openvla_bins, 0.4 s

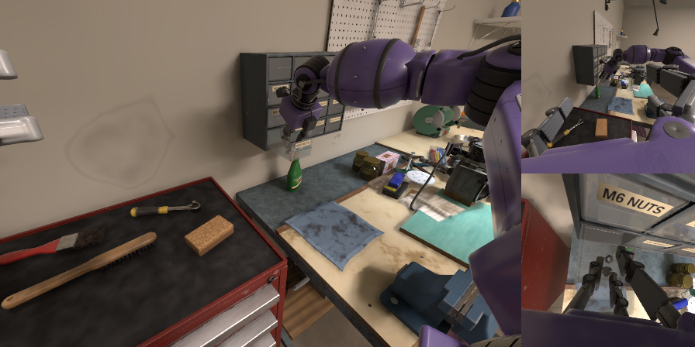R 96 -111 733, -11 48 87, 88 -37 31, 18. L -260 -75 246, 68 -30 67, 72 9 -69, 128. Camera 438, 0 -87 -50

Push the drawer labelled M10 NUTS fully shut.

128 128 128 128 128 128 66 128 128 128 128 128 128 255
